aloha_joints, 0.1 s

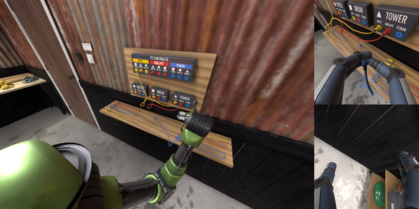R joints 6 -40 132 18 -63 27, 383 -245 737, 85 -24 -47, 23 -63 74, 126, tips 0 -75 146, 12 74 147, -12 74 147. L joints -29 33 128 -27 -103 111, 595 126 1124, 58 65 -48, 65 -73 -20, 0, tips 0 6 143, 12 2 142, -12 -13 148. Torso joints 491. Base. Head 27 34. Camera 110 39 1515, 73 38 -57, 46 -89 0
[-0.509, 0.569, 2.227, -0.476, -1.791, 1.930, 0.00, 0.000, 0.006, 0.143, 0.012, 0.002, 0.142, -0.012, -0.013, 0.148, 0.107, -0.704, 2.304, 0.310, -1.099, 0.476, 1.00, 0.000, -0.075, 0.146, 0.012, 0.074, 0.147, -0.012, 0.074, 0.147, 0.491, 0.000, 0.000, 0.000, 0.478, 0.600]

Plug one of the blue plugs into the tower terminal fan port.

[-0.424, 0.567, 2.249, -0.248, -1.787, 1.847, 0.00, 0.000, -0.013, 0.133, 0.012, 0.014, 0.135, -0.012, 0.021, 0.127, 0.108, -0.705, 2.304, 0.310, -1.099, 0.476, 1.00, 0.000, -0.075, 0.146, 0.012, 0.074, 0.147, -0.012, 0.074, 0.147, 0.491, 0.000, 0.000, 0.000, 0.478, 0.600]
